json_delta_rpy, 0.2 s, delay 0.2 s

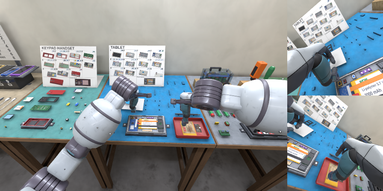R 697 -174 93, 4 -1 -100, 100 -9 4, 49, tips 21 11 153, 22 105 154, 9 54 93. L 797 79 41, 3 1 -100, -100 -4 -3, 5, tips 24 -40 133, 27 -77 135, 8 -55 91. Base. Camera 237 3 556, 80 3 -60, 4 -100 0

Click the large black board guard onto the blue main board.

{"left": {"position": {"x": 47.1, "y": 7.7, "z": -0.4}, "rotation": {"roll": 0.0, "pitch": -0.3, "yaw": 1.4}, "grip": 0.04}}
